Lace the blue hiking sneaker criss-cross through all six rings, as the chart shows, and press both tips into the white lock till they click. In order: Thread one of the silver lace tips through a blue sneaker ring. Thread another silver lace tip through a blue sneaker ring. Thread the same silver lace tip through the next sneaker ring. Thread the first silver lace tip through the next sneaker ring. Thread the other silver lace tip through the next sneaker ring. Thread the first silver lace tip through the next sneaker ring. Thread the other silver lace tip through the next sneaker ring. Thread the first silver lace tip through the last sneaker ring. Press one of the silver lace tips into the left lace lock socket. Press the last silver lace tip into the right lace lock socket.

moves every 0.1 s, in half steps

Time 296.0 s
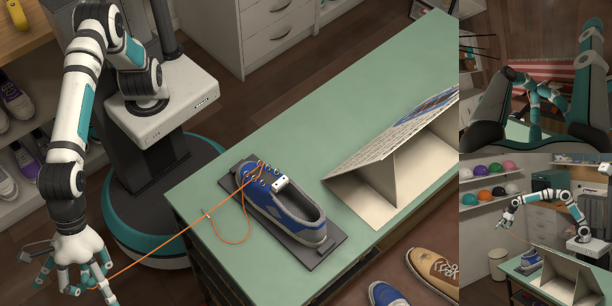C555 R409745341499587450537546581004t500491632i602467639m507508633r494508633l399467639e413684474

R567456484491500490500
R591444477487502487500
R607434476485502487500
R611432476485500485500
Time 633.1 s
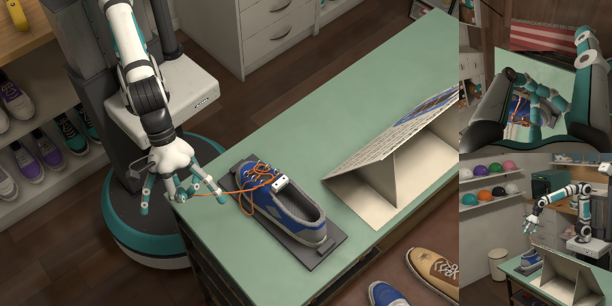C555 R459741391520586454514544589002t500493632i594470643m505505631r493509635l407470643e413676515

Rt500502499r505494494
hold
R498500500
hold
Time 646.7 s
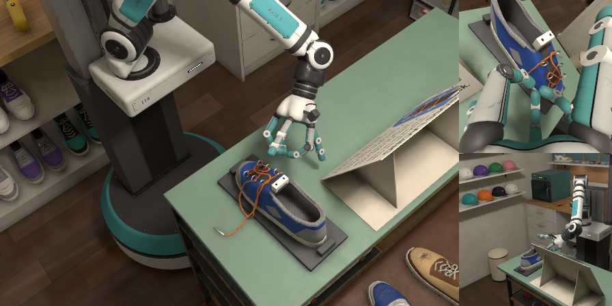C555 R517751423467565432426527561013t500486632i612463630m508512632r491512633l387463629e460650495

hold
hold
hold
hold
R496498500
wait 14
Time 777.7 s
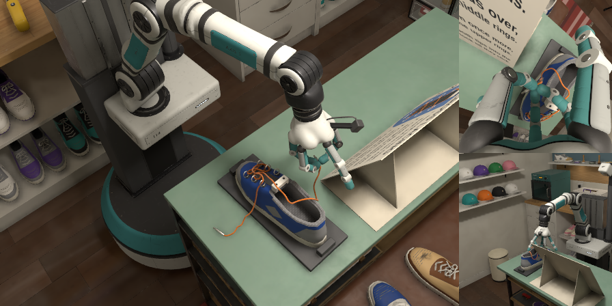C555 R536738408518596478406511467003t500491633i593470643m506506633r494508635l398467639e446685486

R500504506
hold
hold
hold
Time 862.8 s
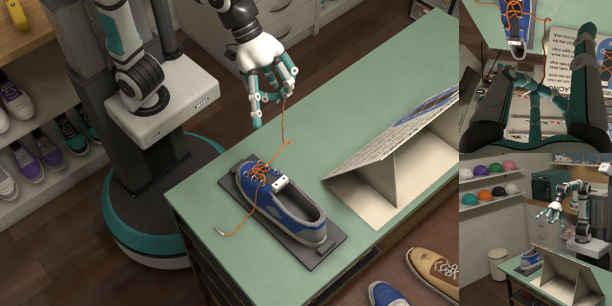C555 R515703427539581456588453491003t500492633i598469642m506507633r493508633l398467639e410676515

R493470446530574454500
R497472444532574452500
R499478442532574452500
R507486436536574454500
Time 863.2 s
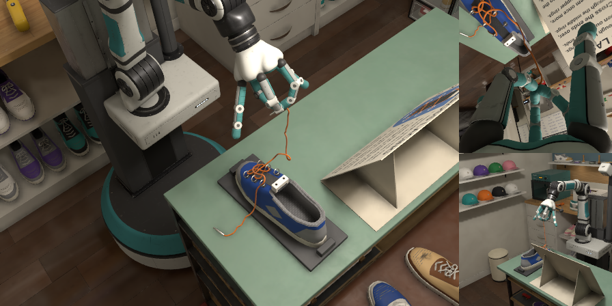C555 R515698414541578452545437437003t500492633i598469642m506507633r493508633l398467639e415676511

R516496431540574454500
R522504427540576456500
R524508429540574456500
R526510431538570460500
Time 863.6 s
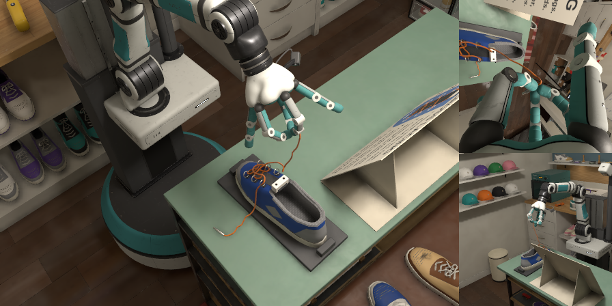C555 R520699400541578453489453412003t500492633i598469642m506507633r493508633l398467639e426677500

R527510435536564464500
R529516440533556472500
R531520446529548478500
R531520450525544481500
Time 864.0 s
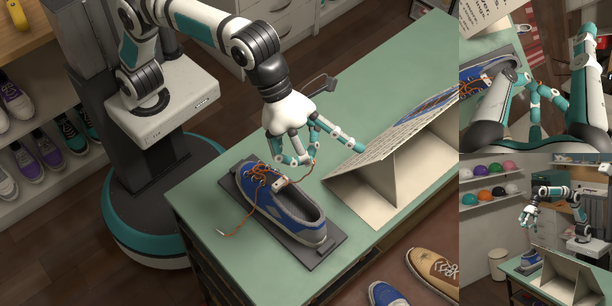C555 R528703385538582457440486421003t500492633i598469642m506507633r493508633l398467639e438683486

R528518455521540483500
R520514465515528489500
R513508477510518493500
R505502490506510496500
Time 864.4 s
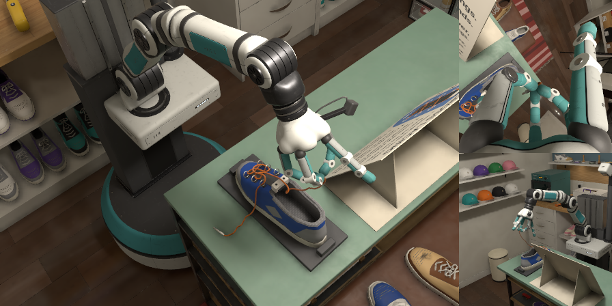C555 R532707378535584459425500434003t500492633i598469642m506507633r493508633l398467639e446690475

hold
hold
hold
R496496496
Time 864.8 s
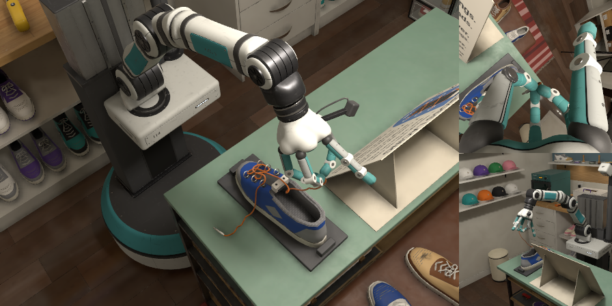C555 R532706378536584459425500434003t500492633i598469642m506507633r493508633l398467639e447691475

R493494490498500498500
R491492482
R489490479
R489498483
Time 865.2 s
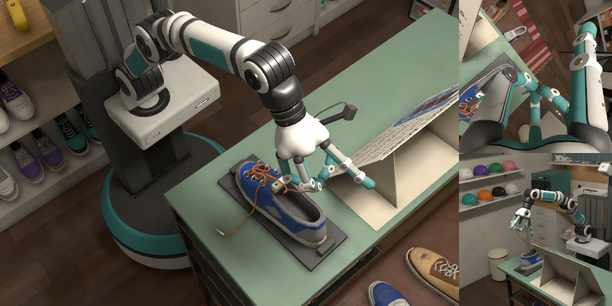C555 R531705375536584459425500434003t500492633i598469642m506507633r493508633l398467639e448692472

R487506491500500500500
R488516505502500504500
R489524517506500506500
R491530522506500506500
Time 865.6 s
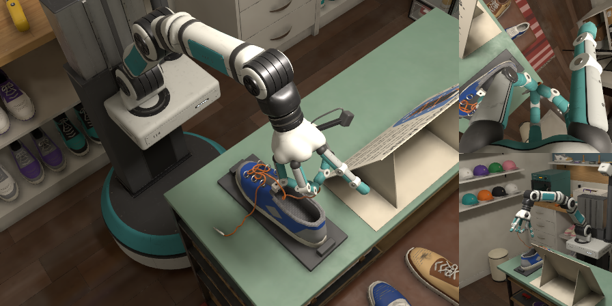C555 R529709375534586461425500434003t500492633i598469642m506507633r493508633l398467639e447691473

R489532523506500506500
R489532521506500506500
R491528518506500506500
R491526516506500506500
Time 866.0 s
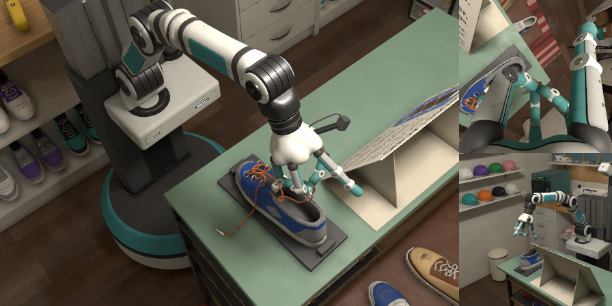C555 R528716380530589465425500434003t500492633i598469642m506507633r493508633l398467639e445689476

R491524514506500504500
R491522514506500504500
R491522516506500504500
R495520516504500504500
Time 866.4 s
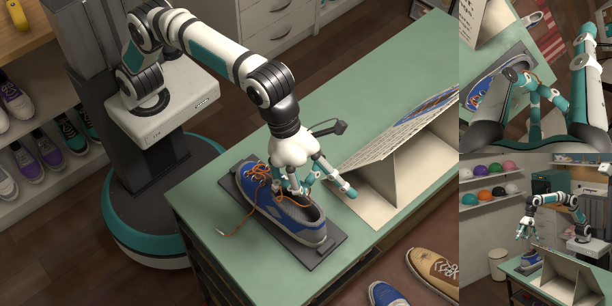C555 R526722383527591469425500434003t500492633i598469642m506507633r493508633l398467639e444688478

R499518518504500504500
R503516520
R503514520502500502500
R503512520502500502500
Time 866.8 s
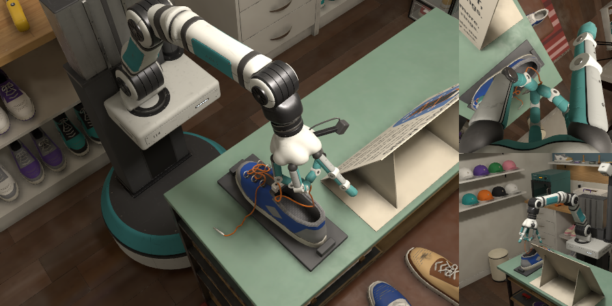C555 R527727388525592471425500434003t500492633i598469642m506507633r493508633l398467639e443687480

R503512520502500502500
R503512520
R501512522
R501512522
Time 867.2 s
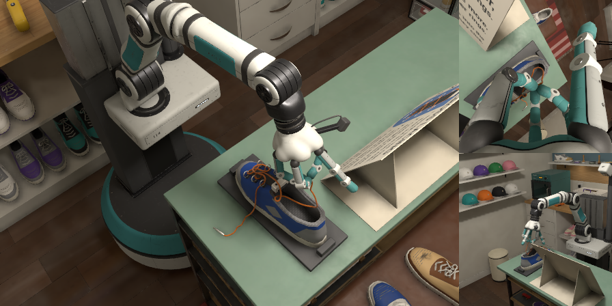C555 R528730393525593472425500434003t500492633i598469642m506507633r493508633l398467639e442686482

R499512522
R497512522500498500500
R495510522498498498500
R489512523494496496500
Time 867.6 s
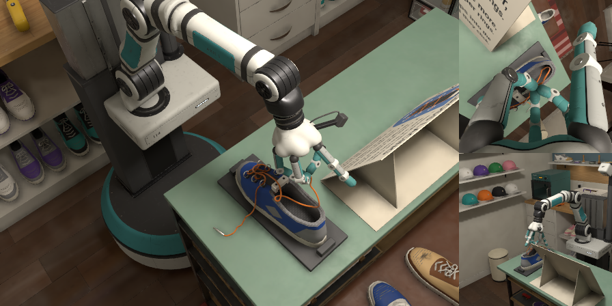C555 R528733397526592470425499433003t500492633i598469642m506507633r493508633l398467639e440683486

R485514521492496494500
R485512521490496493500
R485512521490496493500
R483512519488496493500
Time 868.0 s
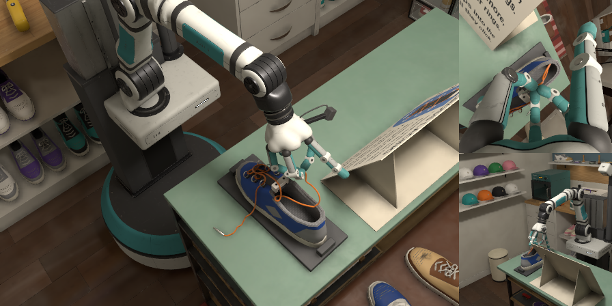C555 R525736402531588464428498431003t500492633i597469642m506507633r493508633l398467639e433680494

R483512519486496491500
R483512519485496489500
R483512517485496489500
R487508513490498493500
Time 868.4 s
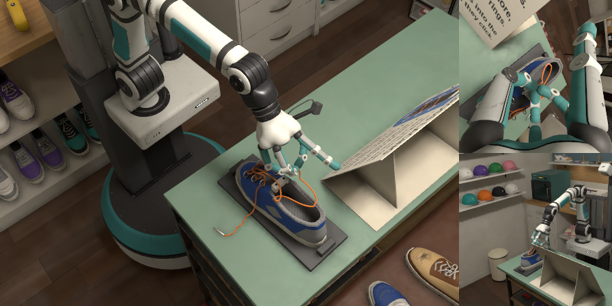C555 R523739405538581456429496430003t500492633i597469642m506507633r493508633l398467639e425677502

R490504509494498494500
hold
R496498500498500500500
hold
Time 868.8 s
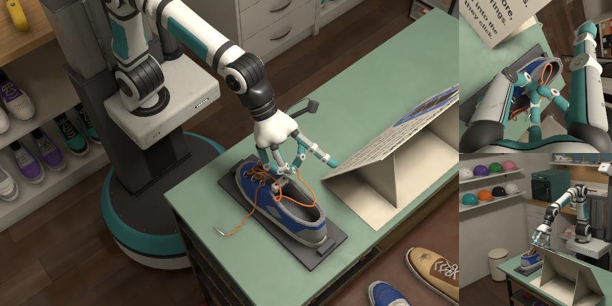C555 R522740406540579454430494429003t500492633i597469642m506507633r493508633l398467639e423676504

hold
hold
R494500502500502496500
R490502503500504492500
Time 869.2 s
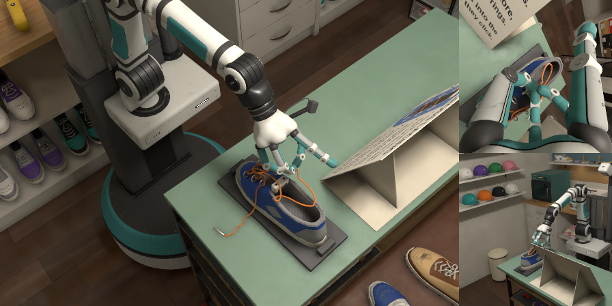C555 R522740406541578453429496430003t500492633i597469642m506507633r493508633l398467639e422676504

R486504505497506488500
R482508507495506484500
R480508507495508482500
R480510505495508480500
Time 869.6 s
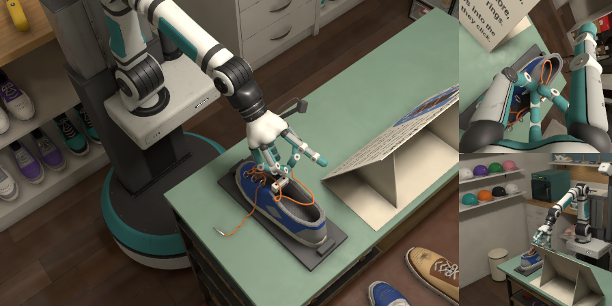C555 R519741407547572449425501433003t500492633i597469642m506507633r493508633l398467639e418676508

R482510505495506482500
R484508503497506486500
R488508499498504492500
R490508497
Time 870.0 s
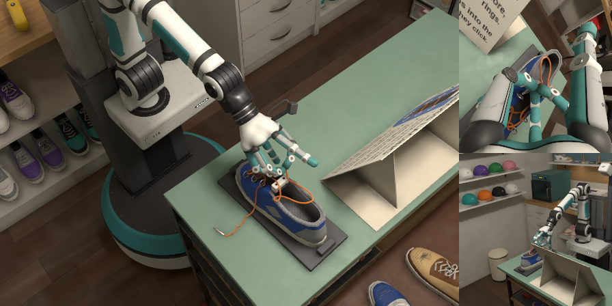C555 R516744407552566445423507436003t500492633i597469642m506507633r493508633l398467639e414676512

R494506496
hold
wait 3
R496500500
R494502502502498498500
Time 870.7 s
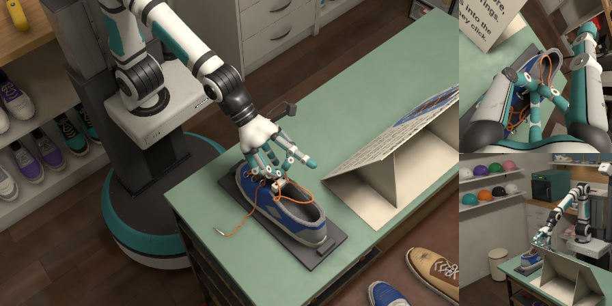C555 R516745407552566445423507436003t500492633i597469642m506507633r493508633l398467639e415676511

R494504504
R494506504502498500500
R494508502504498504500
R494508502504498508500
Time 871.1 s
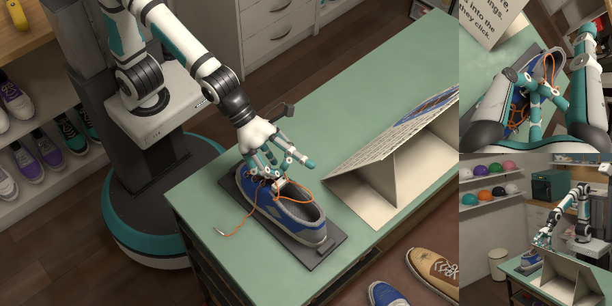C555 R515746408552567447424508435003t500492633i597469642m506507633r493508633l398467639e414676512

R498508504505500512500
R498506504505504514500
R498504502503506516500
R498504502503508520500
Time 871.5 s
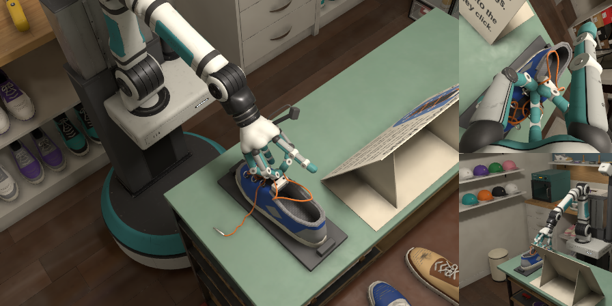C555 R515748409545573449423503437003t500492633i597469642m506507633r493508633l398467639e416676510

R498504500503510520500
R500502500501510518500
R500500500501510518500
R500500500501510518500
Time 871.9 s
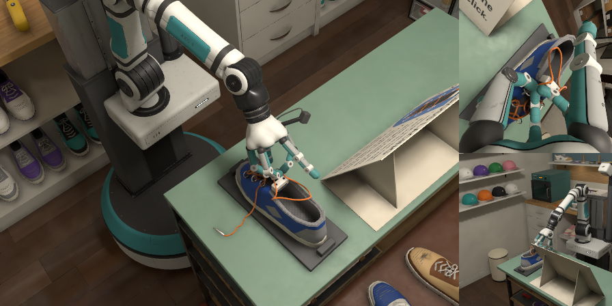C555 R514749409529580447418491443003t500492633i597469642m506507633r493508633l398467639e421676506

R498502500501510520500t500503498i505498496m497498498r503497498l499500499
R500500500501508520500i506497495l498499498
R500500498499508518500i507497495
R500500500499508518500l501500500
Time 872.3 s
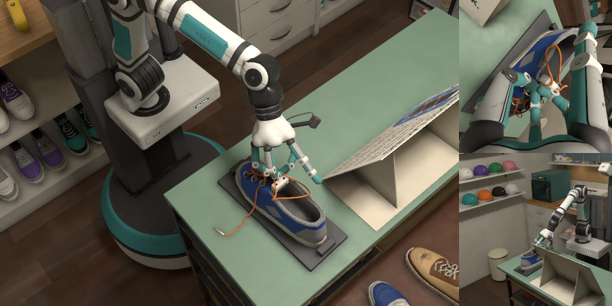C555 R514750409513583446417479448003t500492633i599468641m506508633r493508634l397467638e426677503

R500500500501506514500
R500502498500504508500m497497497r503497497l504501502
R498502498500502504500t500504497l504501503
Ri499500500l505502503
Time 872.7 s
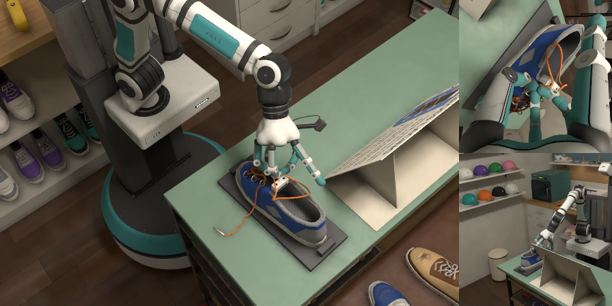C555 R514750409504584445417473452003t500492633i604466637m506508633r493508634l401468639e430678501

Ri499501501
Ri499501501l504501502
Ri496501502l502501501
Ri498500501
hold
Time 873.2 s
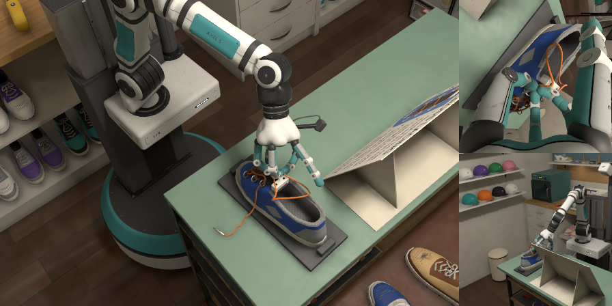C555 R514750409504584445417473452003t500492633i600467639m506508633r493508634l406470642e430678501

R498500500500498500500i496501502l501500501
R498502500498496502500
R498502500498494502500
R498500500496494502500i496502502
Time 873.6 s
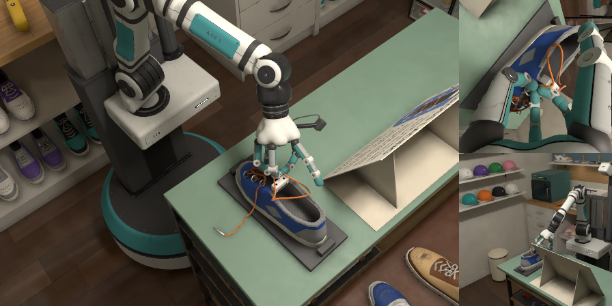C555 R514750409505583444419471450003t500492633i597468641m506508633r493508634l406469643e430678501

R498500500496494502500
R498500500498494502500
hold
hold
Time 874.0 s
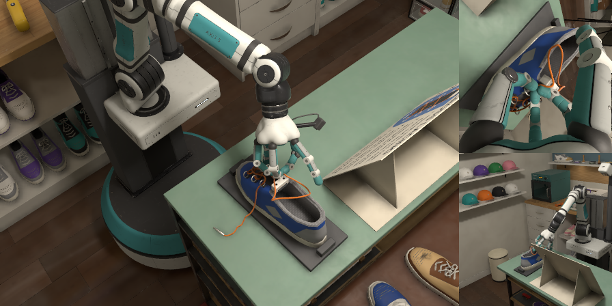C555 R514750409505582443421469448003t500492633i594470642m506508633r493508634l406470643e429677501

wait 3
R500500500
hold
R500502498502502504500
hold
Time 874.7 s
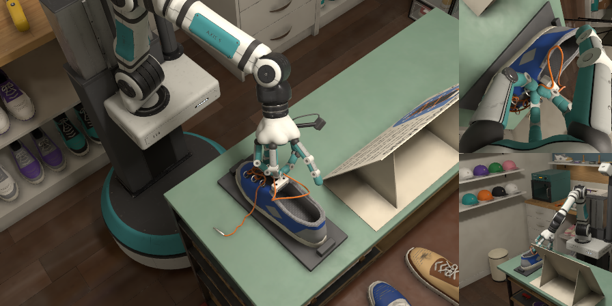C555 R514750409504582443421468448003t500492633i594470642m506508633r493508634l406470643e430678501

R500504498502502504500
hold
hold
hold
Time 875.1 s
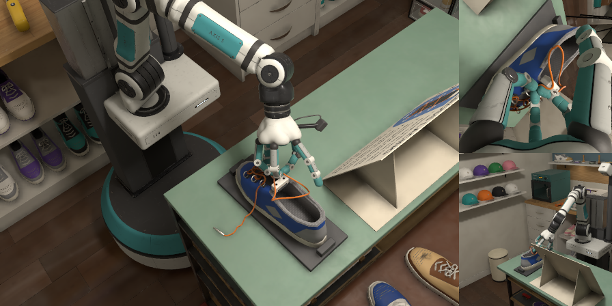C555 R514750409502583444421467449003t500492633i594470642m505508633r493508634l406470643e431678500

hold
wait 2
R498502498
hold
Rt500502498i504498498m498498498r503498497l495499497
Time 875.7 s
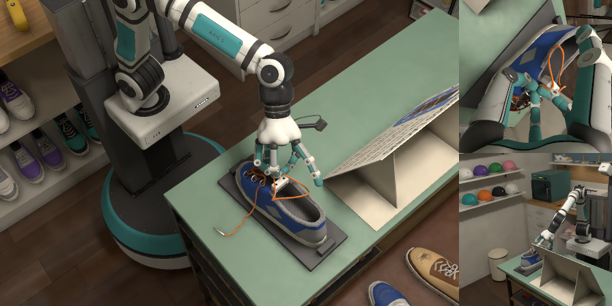C555 R514750409502583444421467449003t500492633i594470642m506508633r493508634l406470643e431678501

Rt500498499i513496492m500500499r501500498l488496492
Rt500496500i513495491m501502500r500501499l484495489
Rt500496500i512496491m502502500
Rt500497500i509497492r500501500l491497492
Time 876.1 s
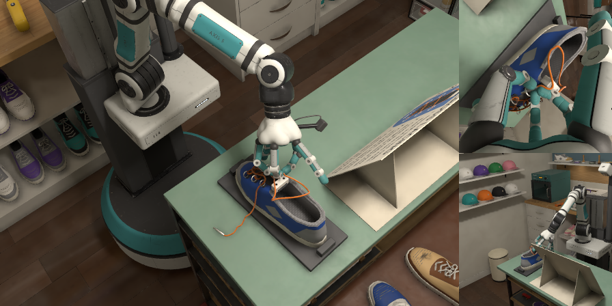C555 R514750409502583444421467449007t500488633i608465633m506509631r493509633l391465632e431678500

Ri506498495m502502501
hold
Rm502502502l496499496
Rm503502502l496499496
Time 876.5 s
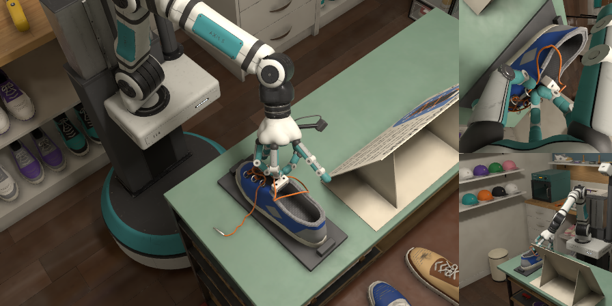C555 R514750409502583444421467449008t500487632i613463629m506509631r493510633l391465632e431678500

Rm503502503
hold
hold
Rm503503503
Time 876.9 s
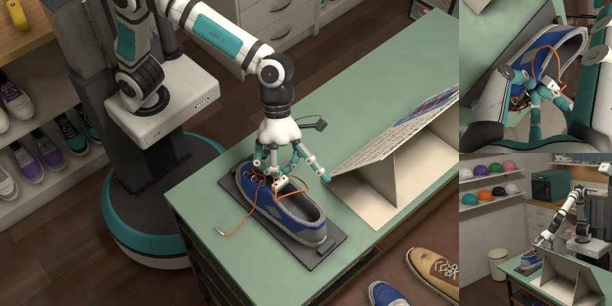C555 R514750409502583444421467449008t500487632i613463629m506509632r493510633l390465632e431678500

hold
Rm504503503
R498500498
Rm504503504
